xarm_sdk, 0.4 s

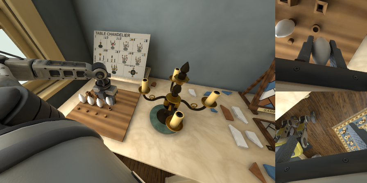R 250 -390 441, 0 0 -100, 0 -100 0, 110. L 287 386 93, 0 0 -100, 35 -93 0, 33. Base. Head 36 44. Camera 106 49 510, 58 43 -69, 59 -80 0
right.set_servo_cartesian([250.1, -389.7, 441.0, 180.0, -0.1, -0.1])
right.set_gripper_position(850)
left.set_servo_cartesian([287.1, 386.3, 93.0, 179.9, -0.1, 20.8])
left.set_gripper_position(254)
base.move(0.0, 0.0, 0.0)
head.move(36.5, 43.6)

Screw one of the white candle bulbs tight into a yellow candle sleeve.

right.set_servo_cartesian([250.3, -389.9, 440.9, 180.0, -0.1, -0.1])
left.set_servo_cartesian([302.0, 315.2, 159.8, 179.8, 0.1, 31.1])
left.set_gripper_position(209)
